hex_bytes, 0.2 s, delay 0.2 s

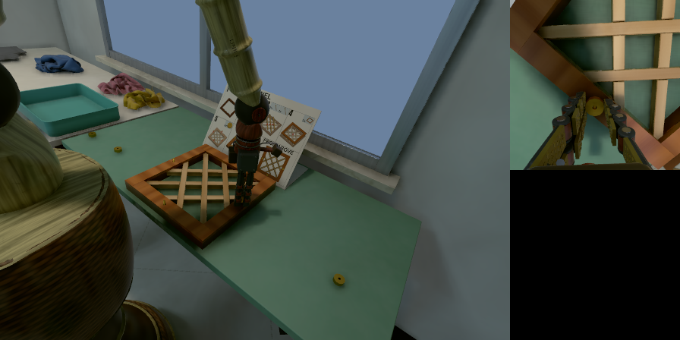R 20 502 574, 0 100 0, -13 0 99, 26. Base. Camera 567, 7 57 82, 99 -12 0

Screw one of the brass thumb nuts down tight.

800800800809812D1EE02800800800
